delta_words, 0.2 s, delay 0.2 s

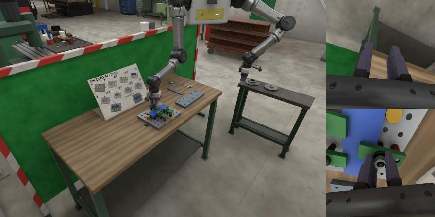R -68 766 1172, 0 100 0, -97 0 26, 18. L 636 699 1423, 0 100 0, -45 0 -89, 28. Base. Camera 1739, 0 57 82, 100 1 0

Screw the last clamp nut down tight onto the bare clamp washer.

R left 1 cw 3 open 10 L left 1 tipaway 0 B500500500
